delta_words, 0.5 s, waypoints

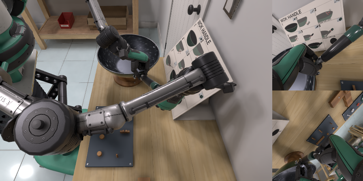R 74 423 337, -29 52 81, -34 73 -59, 0, tips 13 42 124, 18 48 125, 6 45 63, -10 43 56, -22 42 51. L 20 500 476, 10 98 -19, -92 1 -40, 0, tips 16 -38 123, 16 -54 125, 6 -45 63, -10 -44 55, -22 -42 50. Base. Camera 646, -1 78 62, 100 1 0

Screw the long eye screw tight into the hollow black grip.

R down 1 away 1 open 1t500499500i500500500m500500500r500500500l501499501 L right 0 tipnear 1 cw 1 tipleft 1t502468484i507531482m500500500r499500500l500500500 B500500500
